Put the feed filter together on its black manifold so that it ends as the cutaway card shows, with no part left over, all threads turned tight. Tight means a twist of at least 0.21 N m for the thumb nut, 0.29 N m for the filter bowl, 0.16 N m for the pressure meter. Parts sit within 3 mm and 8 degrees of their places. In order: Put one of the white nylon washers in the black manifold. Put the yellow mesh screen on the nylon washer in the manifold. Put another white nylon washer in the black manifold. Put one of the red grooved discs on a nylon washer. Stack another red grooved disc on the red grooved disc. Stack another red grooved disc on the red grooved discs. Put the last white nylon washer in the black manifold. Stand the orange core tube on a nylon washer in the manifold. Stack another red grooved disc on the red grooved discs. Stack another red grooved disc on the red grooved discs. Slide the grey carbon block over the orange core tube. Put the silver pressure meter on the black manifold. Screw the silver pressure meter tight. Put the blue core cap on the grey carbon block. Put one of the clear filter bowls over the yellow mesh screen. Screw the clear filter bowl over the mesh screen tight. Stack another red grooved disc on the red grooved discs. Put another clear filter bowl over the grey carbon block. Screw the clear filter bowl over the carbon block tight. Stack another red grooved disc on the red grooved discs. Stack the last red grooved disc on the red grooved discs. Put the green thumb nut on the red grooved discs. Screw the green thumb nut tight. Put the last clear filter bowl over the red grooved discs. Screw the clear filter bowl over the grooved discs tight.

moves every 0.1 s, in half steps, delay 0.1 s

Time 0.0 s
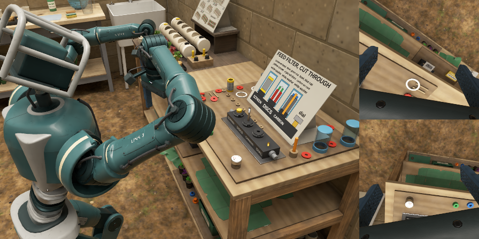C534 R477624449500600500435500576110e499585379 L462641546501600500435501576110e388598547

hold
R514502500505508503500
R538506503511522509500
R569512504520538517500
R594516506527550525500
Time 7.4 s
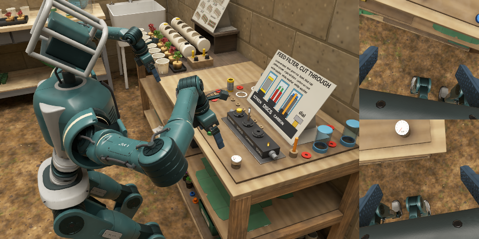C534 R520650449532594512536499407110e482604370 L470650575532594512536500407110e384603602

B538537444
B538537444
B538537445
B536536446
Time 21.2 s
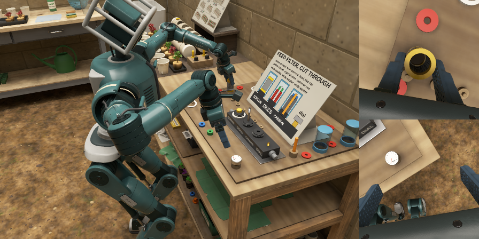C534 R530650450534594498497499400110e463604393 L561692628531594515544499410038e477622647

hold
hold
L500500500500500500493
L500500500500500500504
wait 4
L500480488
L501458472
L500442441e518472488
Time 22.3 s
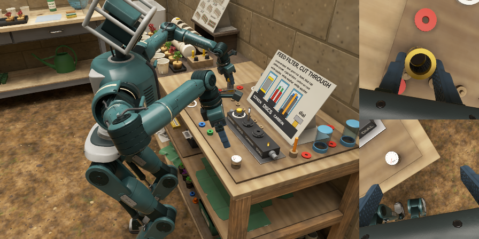C534 R530650450534594498497499400110e463604393 L561688626531594515544499410037e477621647

L499438413
L498436396
L498436389
L500444386e554456454
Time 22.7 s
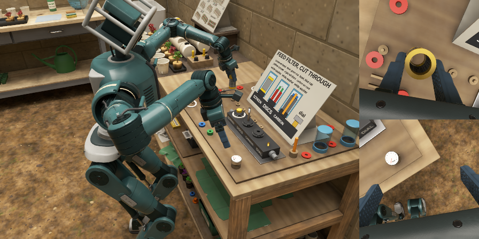C534 R530650450534594498497499400110e463604393 L561675605531594515544500410037e484614642

L499452380
L498466377
L497476375500500500500
L498488370e564470420
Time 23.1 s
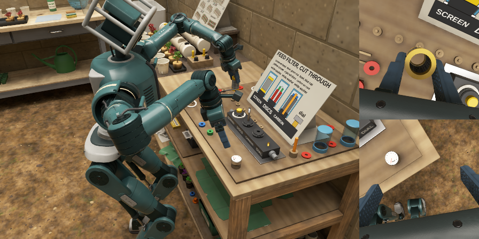C534 R530650450534594498497499400110e463604393 L560667580531594515544500410037e496606629

L497498372e561474413
L498506377500500500500e555482411
L498510389
L498510411
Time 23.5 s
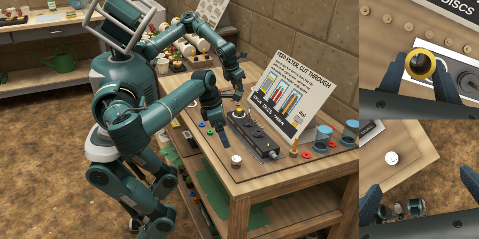C534 R530650450534594498497499400110e463604393 L560667554530594516545501411037e508602611

L500506438
L499504468
hold
L500500500
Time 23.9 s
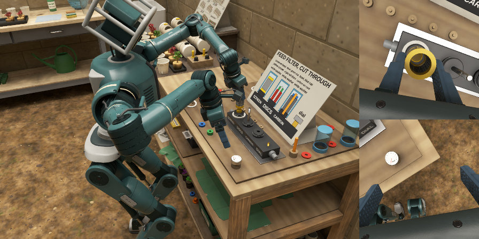C534 R530650450534594498497499400110e463604393 L559668546531594516545500411037e511602604

hold
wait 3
L502500501
hold
hold
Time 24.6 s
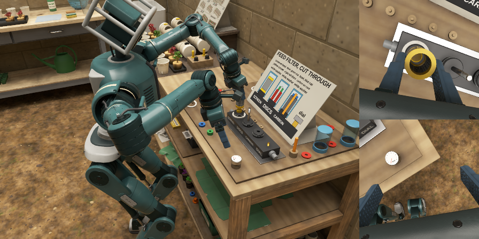C534 R530650450534594498497499400110e463604393 L559668546531594516545500410037e511602604

hold
L499506502
L497514501
L497518501498500499500
L500518500
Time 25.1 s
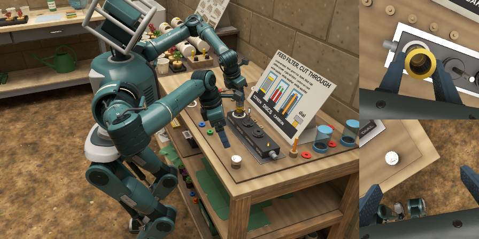C534 R530650450534594498497499400110e463604393 L559671546531594515545500410037e511603604

L499518502
L500520500
L500520500
L500518500
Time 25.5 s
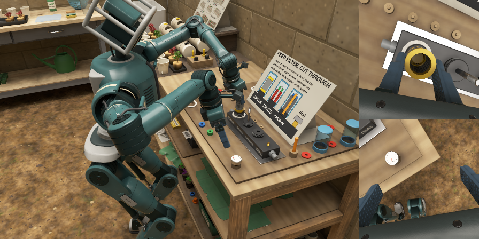C534 R530650450534594498497499400110e463604393 L559675546531594515545499411037e512605604

hold
L498506499
hold
hold
L500500500500500500500
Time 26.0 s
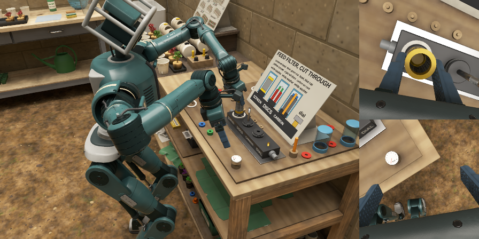C534 R530650450534594498497499400110e463604393 L559675546532594515545500410037e512606604

hold
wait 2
L500500500500500500512
hold
hold
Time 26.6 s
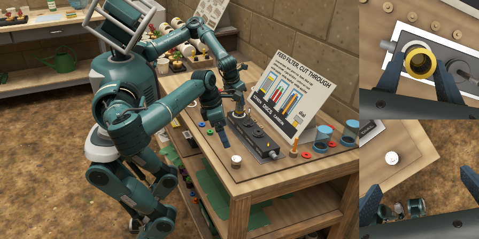C534 R530650450534594498497499400110e463604393 L559675546532594515545500411049e512605604

hold
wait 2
L498480503499500502528
L493458507499502502500
L482446517499516502500
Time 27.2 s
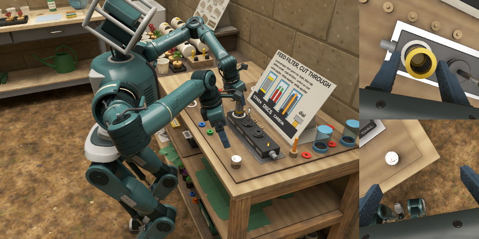C534 R530650450534594498497499400110e463604393 L559671547531594515544499410064e511604606

L470452528499532502500
L461474539499554502500
L456498543496574502500
L447518549496582502500
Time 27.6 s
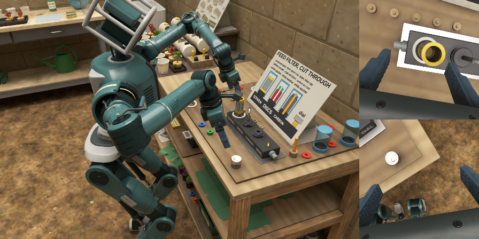C534 R530650450534594498497499400110e463604393 L552665553533594504516499401077e502604621

L442528553496582502500e426540597
L435534556498584503500
L434536558498584503500
L433538559498584503500
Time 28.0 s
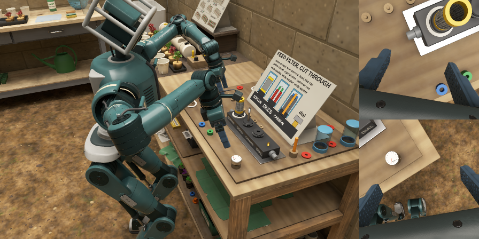C534 R530650450534594498497499400110e463604393 L538672566526595481451496413077e486614641

L433536559498584503500
L432536561497586505500
L432534561497584505500
L431534563496586502500
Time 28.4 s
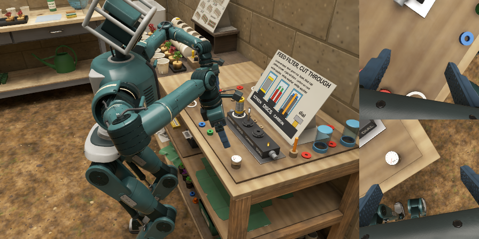C534 R530650450534594498497499400110e463604393 L526678577511594469414493450077e468624651

L431534563496584502500
L437534561498580503500
L442530558499574502500
L455522545499558502500
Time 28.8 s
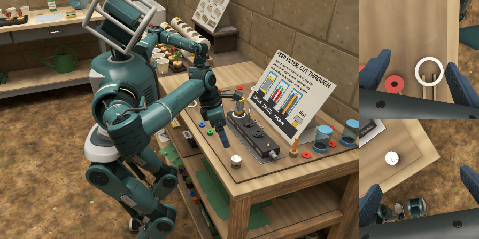C534 R530650450534594498497499400110e463604393 L512685590490593466401491506077e457629654

L468516532499540502500
L484510518499522502500
hold
hold
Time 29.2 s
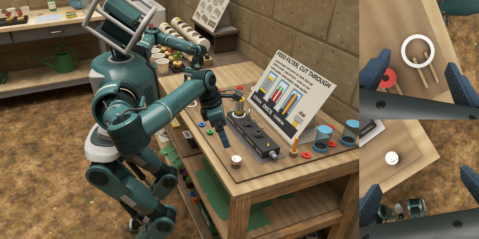C534 R530650450534594498497499400110e463604393 L506688596481593468405491531077e454630654

hold
L497522491
L492544483499500502500
L490550482
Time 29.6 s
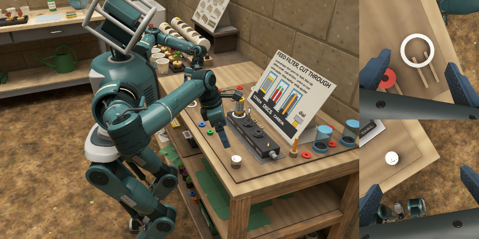C534 R530650450534594498497499400110e463604393 L506691594480593469405491531077e456630654

L493542486497500501500
L494536487
L495530490
L497518493
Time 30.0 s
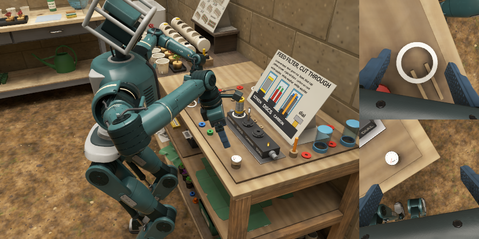C534 R530650450534594498497499400110e463604393 L504700591480592467406490531077e458631654

hold
hold
hold
L500500500500500500477
hold
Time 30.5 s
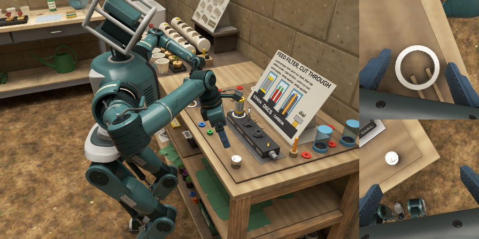C534 R530650450534594498497499400110e463604393 L504702591480592467406490531077e458631654

hold
hold
hold
hold
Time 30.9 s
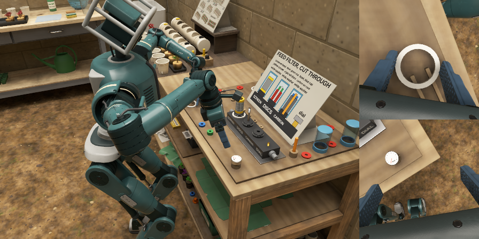C534 R530650450534594498497499400110e463604393 L504702591480592467406490531060e458631654

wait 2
L504480493
L514460485500494500500
Re502500501 L531446467499472497500e514484497
L546444451499450494500
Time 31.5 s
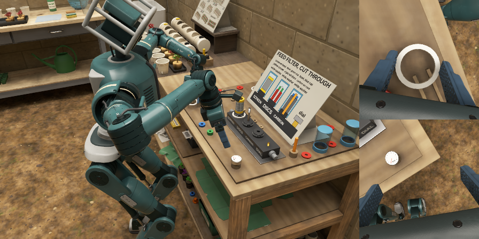C534 R530650450534594498497499400110e463604393 L508693586485593465402491518060e460630653

L562436437500434493500
L569432430497428493500
L574428426498426492500
L575428427498426492500
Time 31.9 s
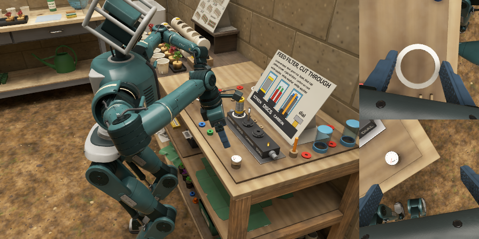C534 R530650450534594498497499400110e463604393 L521681573506593463404496474060e469625651

L575432427498424492500e576448463
L578438427495422492500e583438449
L581444422497422491500
L581452422498424492500
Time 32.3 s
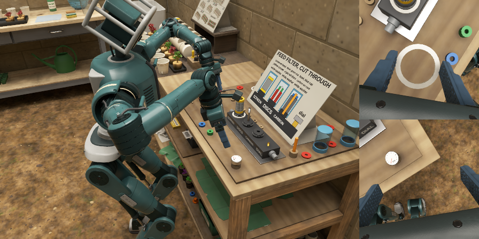C534 R530650450534594498497499400110e463604393 L539666555532591473436500423060e486612640

L582462420497426493500
L584470418497428493500
L584480418498428492500e579454370
L582488420498426492500e568462358
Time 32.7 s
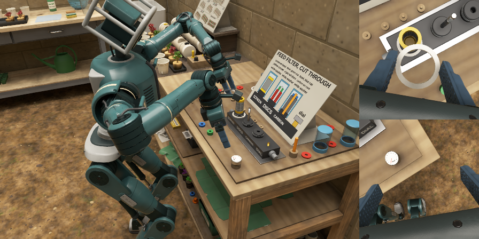C534 R530650450534594498497499400110e463604393 L554661540544589490477501403060e505602616

L573496431498428492500
L559508445498438492500
L541522462499462494500
L524530477
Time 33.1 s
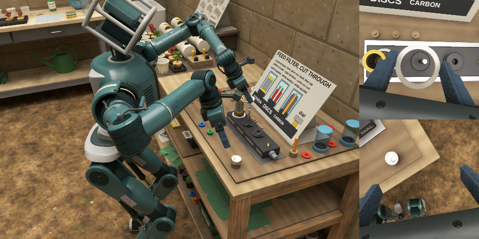C534 R530650450534594498497499400110e463604393 L567663527549587510519500402060e514600592

L511522490500496500500
L504510498
hold
hold
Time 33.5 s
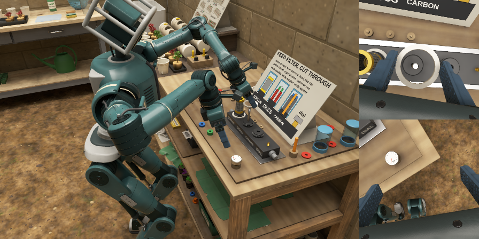C534 R530650450534594498497499400110e463604393 L568665526549587510520500402060e515602589

hold
L499508502
L499514502
L499518502
L499518502
